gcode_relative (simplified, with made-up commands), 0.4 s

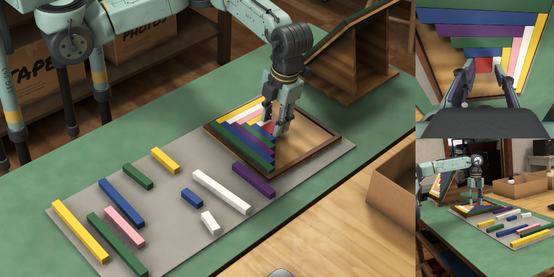R 679 278 847, -13 1 -99, -99 4 13, 42. Base. Camera 1419 -580 1769, -57 50 -66, 66 75 0

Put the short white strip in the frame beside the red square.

G91 G1 X12.7 Y-10.3 Z18.0 A0.0 B0.0 C2.5 S25.0
